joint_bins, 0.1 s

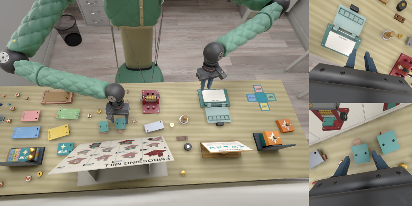R joints 66 39 -84 114 -130 85 79, 720 -85 844, 32 -3 -95, -7 -100 0, 66. L joints 51 76 -60 135 -119 85 70, 584 380 951, 30 8 -95, 21 -98 -1, 25. Torso joints 697. Base. Camera 1026 57 1722, -42 5 -91, 5 100 4

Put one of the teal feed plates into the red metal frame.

127 127 127 126 126 126 128 152 128 128 128 128 128 128 128 59 128 128 128 128
